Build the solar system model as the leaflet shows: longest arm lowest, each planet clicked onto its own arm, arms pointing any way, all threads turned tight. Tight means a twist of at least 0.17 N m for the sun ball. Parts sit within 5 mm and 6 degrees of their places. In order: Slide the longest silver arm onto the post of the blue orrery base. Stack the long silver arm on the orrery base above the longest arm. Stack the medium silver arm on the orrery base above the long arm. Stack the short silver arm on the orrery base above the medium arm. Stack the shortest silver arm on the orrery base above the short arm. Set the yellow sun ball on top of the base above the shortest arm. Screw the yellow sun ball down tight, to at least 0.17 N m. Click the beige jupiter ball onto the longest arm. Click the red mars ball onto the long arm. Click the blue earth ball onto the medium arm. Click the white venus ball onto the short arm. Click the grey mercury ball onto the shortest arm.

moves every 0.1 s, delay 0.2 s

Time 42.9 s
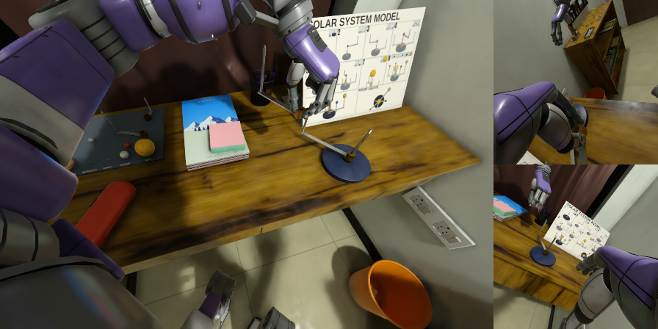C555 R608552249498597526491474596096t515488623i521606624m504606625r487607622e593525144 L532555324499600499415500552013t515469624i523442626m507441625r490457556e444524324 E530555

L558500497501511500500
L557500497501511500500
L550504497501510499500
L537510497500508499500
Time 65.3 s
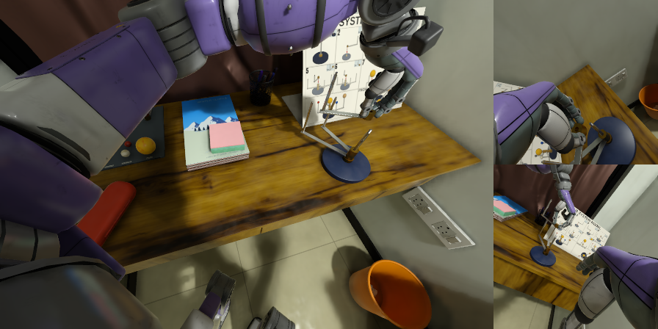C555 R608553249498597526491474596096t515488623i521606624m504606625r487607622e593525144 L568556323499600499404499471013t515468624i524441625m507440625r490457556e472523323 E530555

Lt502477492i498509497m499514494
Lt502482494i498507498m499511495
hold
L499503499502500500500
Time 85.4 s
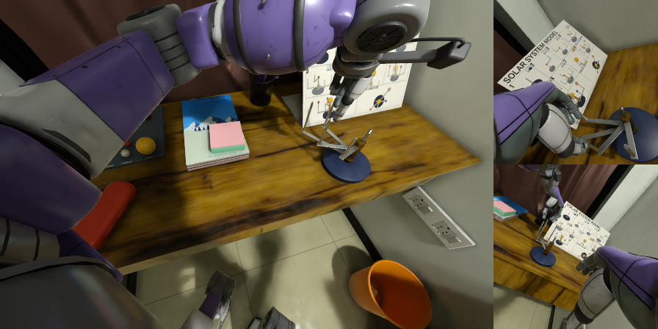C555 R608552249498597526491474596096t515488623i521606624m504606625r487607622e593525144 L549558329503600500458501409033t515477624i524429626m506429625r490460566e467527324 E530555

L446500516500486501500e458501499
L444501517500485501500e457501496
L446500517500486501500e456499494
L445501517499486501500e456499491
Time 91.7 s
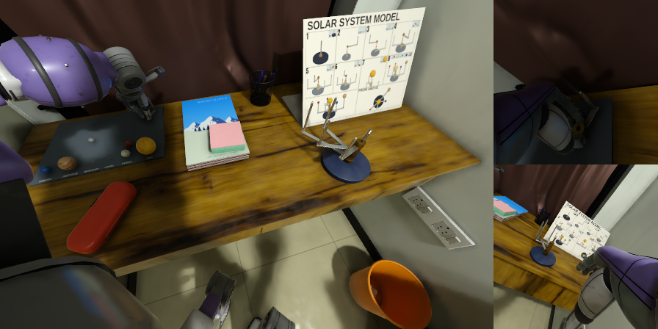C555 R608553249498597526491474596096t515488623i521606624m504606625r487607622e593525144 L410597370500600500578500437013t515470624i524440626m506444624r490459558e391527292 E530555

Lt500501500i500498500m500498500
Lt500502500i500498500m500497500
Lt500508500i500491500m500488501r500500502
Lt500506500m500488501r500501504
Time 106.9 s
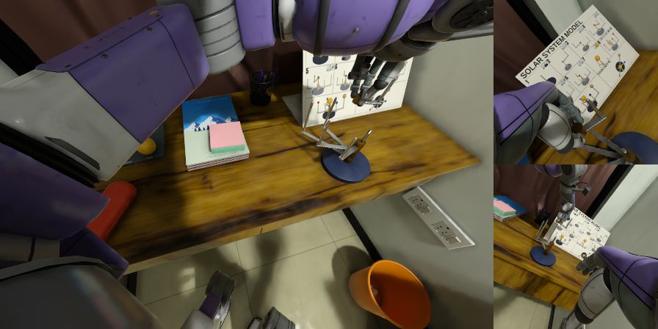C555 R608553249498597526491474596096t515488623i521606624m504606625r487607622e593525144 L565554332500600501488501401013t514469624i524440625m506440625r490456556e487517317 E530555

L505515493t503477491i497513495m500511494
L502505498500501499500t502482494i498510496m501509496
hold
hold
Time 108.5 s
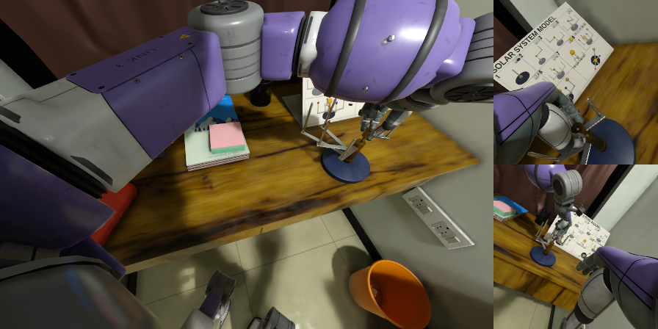C555 R608553249498597526491474596096t515488623i521606624m504606625r487607622e593525144 L573570322500600499481499402013t515469624i523440625m506441625r490456556e493524315 E530555

L500502500
hold
hold
hold
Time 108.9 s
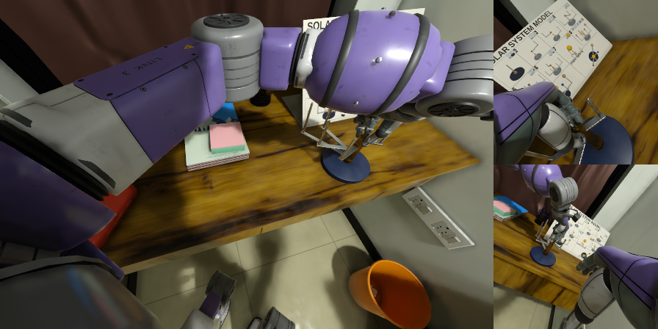C555 R608553249498597526491474596096t515488623i521606624m504606625r487607622e593525144 L573574322500600499481499402013t515469624i523440625m506441625r490456556e493527315 E530555

Lt501486496i499508497m500506498
Lt500495499i500503499m500502499
Lt500501500i500499500m500499500
Lt500501500i499498500m500499500
Lt500501500i499498500m500498500
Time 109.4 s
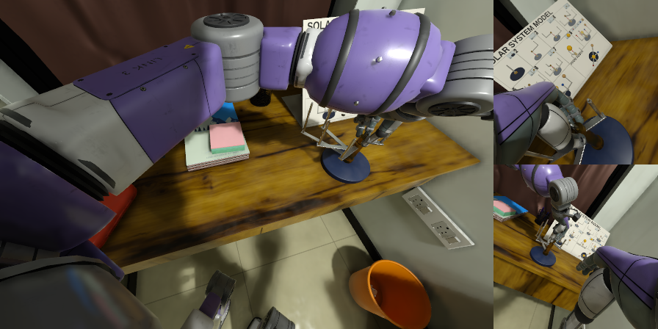C555 R608553249498597526491474596096t515488623i521606624m504606625r487607622e593525144 L573574322500600499481499402015t515470624i524440625m506440625r490456556e493527315 E530555

Lt500502500i500498500m500498500
Lt500505500i500495500m500493500r500501501
Lt500507500i500493500m500492500r500502505
Lt501504500i500494500m500493500r500501505
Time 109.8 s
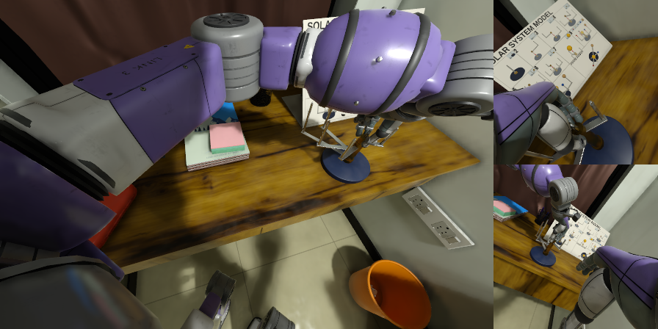C555 R608553249498597526491474596096t515488623i521606624m504606625r487607622e593525144 L573574322500600499481499402020t514472624i523437625m506437625r490457556e493527315 E530555

Lr500501505
Li500498500r500501505
hold
Lr500501503
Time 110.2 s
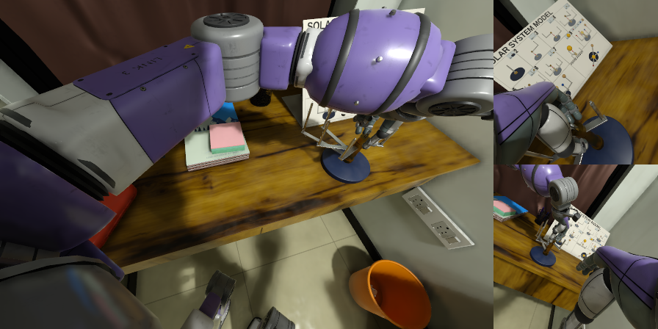C555 R608553249498597526491474596096t515488623i521606624m504606625r487607622e593525144 L573574322500600499481499402032t515477624i523430625m506429625r490458562e493527315 E530555

hold
L500498500
L500491500e502491500
L499482501
L492471505500499500500
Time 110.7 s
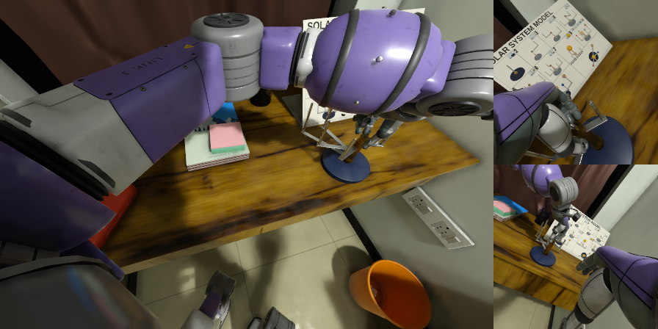C555 R608553249498597526491474596096t515488623i521606624m504606625r487607622e593525144 L573574322500600499481499402033t515477624i523429625m506429625r490460566e493527315 E530555

L482465511t500503500i500497500m500497500
L468473518500499500500t500509500i500491500m500491500
L456486525t500514500i500486500m500486500e457492518
L449494527500499501500t500512500m500488500
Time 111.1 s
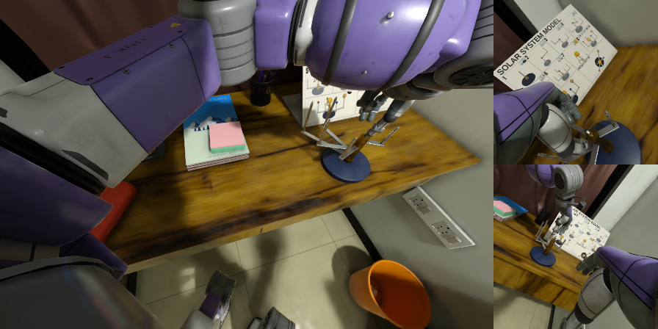C555 R608552249498597526491474596096t515488623i521606624m504606625r487607622e593525144 L569563324501600499482500402034t515478624i523428625m506429625r490460566e490520316 E530555

L447498526500498501500
L447500523
L447500522500498500500e447500507
L445500520
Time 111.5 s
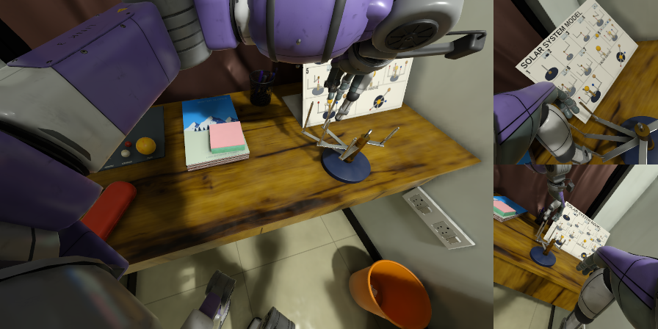C555 R608553249498597526491474596096t515488623i521606624m504606625r487607622e593525144 L549559335500600500484500401062t515491624i523415625m506414625r490460566e471519323 E530555

L445500517
L445501514499498501500
L443500513
L443500511500498500500e443499486
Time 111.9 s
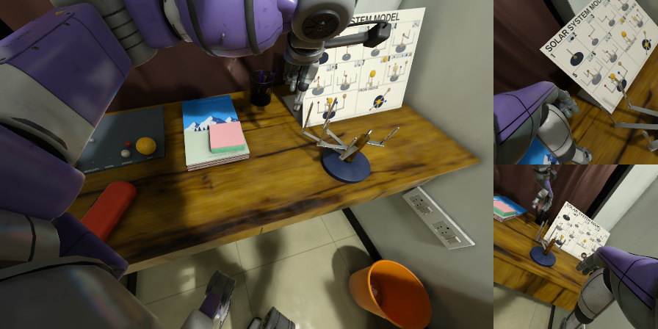C555 R608553249498597526491474596096t515488623i521606624m504606625r487607622e593525144 L527559343501600500485500401063t515492624i523415625m506414625r490460566e448520325 E530555

L444500508
L442500505500498500500
L443500503
L442500501500498501500
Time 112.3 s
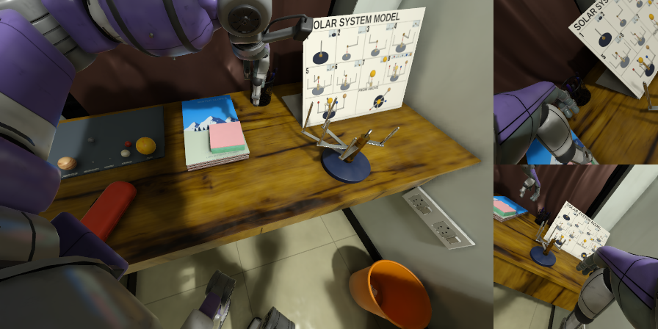C555 R608553249498597526491474596096t515488623i521606624m504606625r487607622e593525144 L503559347501600500488500401063t515492624i523415625m506414625r490460566e424521319 E530555

L443500498
L443500495500498501500
L443500493
L443500491499499500500
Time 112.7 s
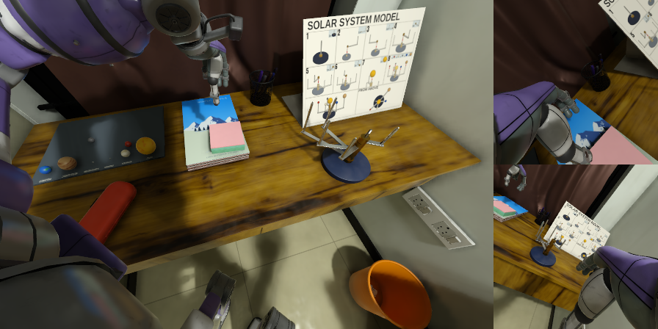C555 R608553249498597526491474596096t515488623i521606624m504606625r487607622e593525144 L479559347500600500490500401063t515492624i523415625m506414625r490460566e403522306 E530555

L443500489499498500500
L444502487e469503445
L445505485500498500500e474506442
L447509484
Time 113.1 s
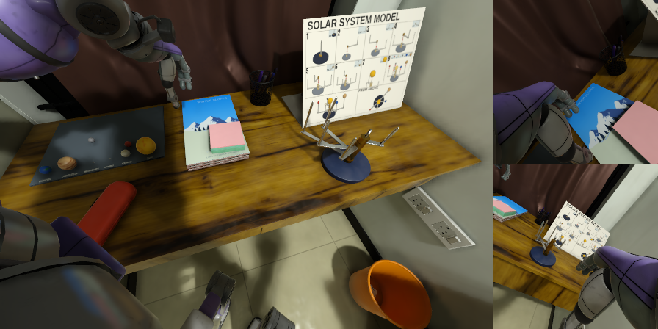C555 R608553249498597526491474596096t515488623i521606624m504606625r487607622e593525144 L456559344500600500492500400063t515492624i523415625m506414625r490460566e386523285 E530555

L449514483500499500500
L456526483500499501500
L465536485e495503456
L480536492500499500500e498503475
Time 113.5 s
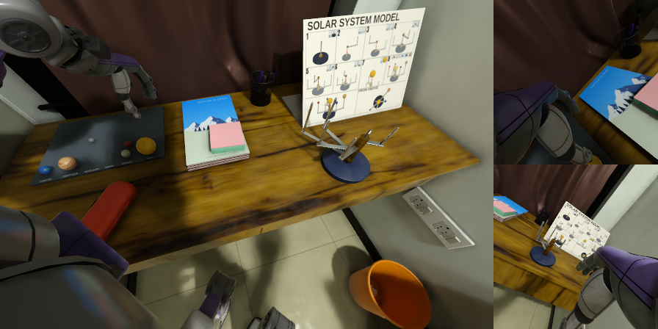C555 R608553249498597526491474596096t515488623i521606624m504606625r487607622e593525144 L433563337501600500494500400063t515492624i523415625m506414625r490460566e377525260 E530555

L492530498e500503492
L499519500
hold
hold
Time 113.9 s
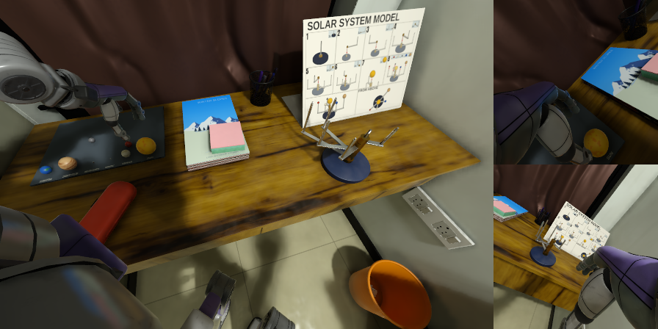C555 R608553249498597526491474596096t515488623i521606624m504606625r487607622e593525144 L424577333500600500495500400063t515492624i523415625m506414625r490460566e376526248 E530555

hold
hold
L500508500
L500517500
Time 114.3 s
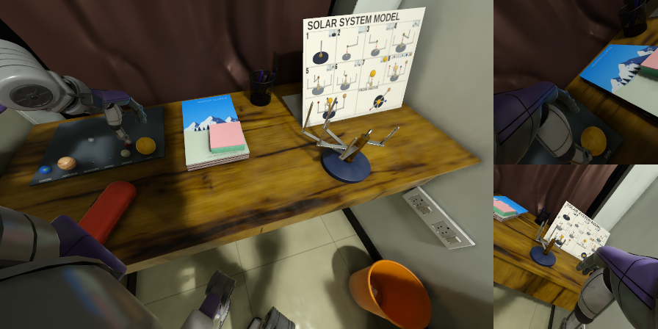C555 R608552249498597526491474596096t515488623i521606624m504606625r487607622e593525144 L424578333500600500495500400063t515492624i523415625m506414625r490460566e376526248 E530555

L500525500
L500528500
L500524500e500506503
L500516500
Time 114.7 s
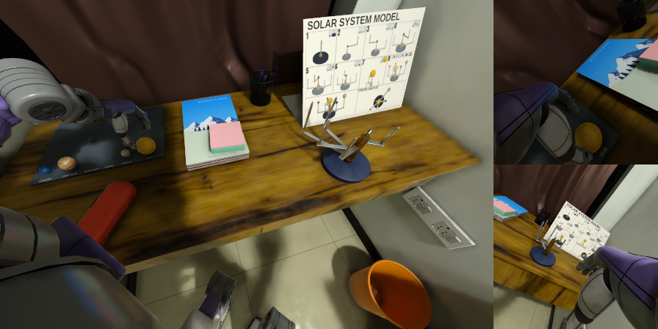C555 R608552249498597526491474596096t515488623i521606624m504606625r487607622e593525144 L424586333500600500495500400063t515492624i523415625m506414625r490460566e376526249 E530555

L500508500
hold
hold
Lt500496500i500504500m500503500
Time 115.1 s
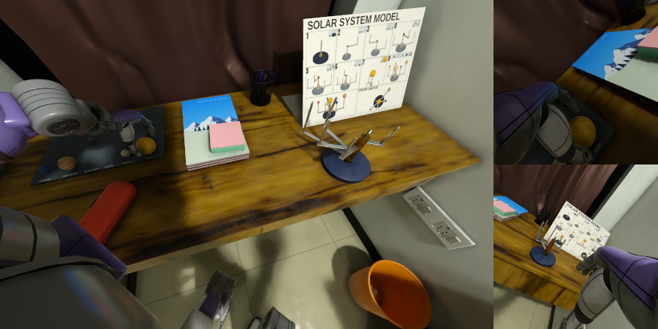C555 R608552249498597526491474596096t515488623i521606624m504606625r487607622e593525144 L424592333500600500495500400063t515492624i523415625m506414625r490460566e376527250 E530555

Lt500494500i500506500m500505500
Lt500494500
Lt500495500i500505500m500505500
Lt500496500i500505500m500505500
Lt500496500i500505500m500505500
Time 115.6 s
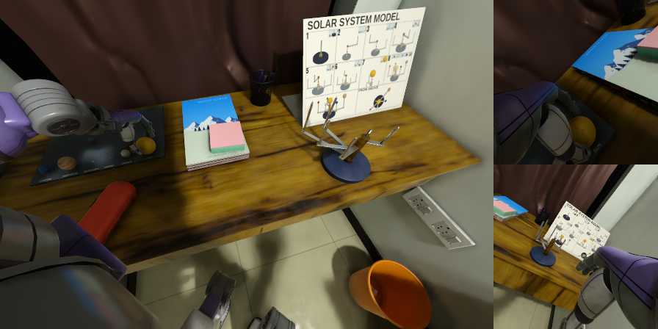C555 R608552249498597526491474596096t515488623i521606624m504606625r487607622e593525144 L424592333500600500495500400052t515487624i523420625m506418625r490460566e376527250 E530555

Lt500496500i500504500m500505500
Lt500501500i500499500m500505500
Li500499500m500505500
Lt500493499i500502500m500501499
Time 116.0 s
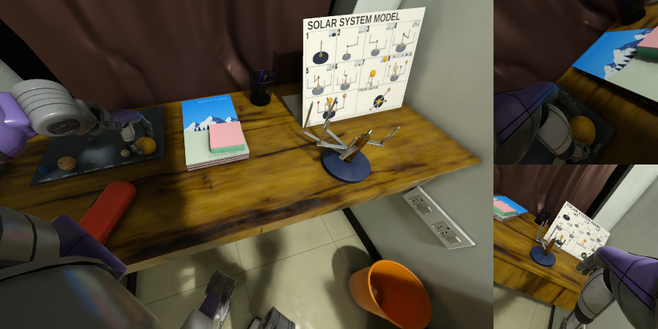C555 R608552249498597526491474596096t515488623i521606624m504606625r487607622e593525144 L424592333500600500495500400044t515484625i523425625m506424625r490460566e376527250 E530555

Lt501485498i500506500m500503499r500500497
Lt501480497i499509499m500506498
Lt501483497m500508498r500500497
Lt501483496i499510498m500510497r500500497
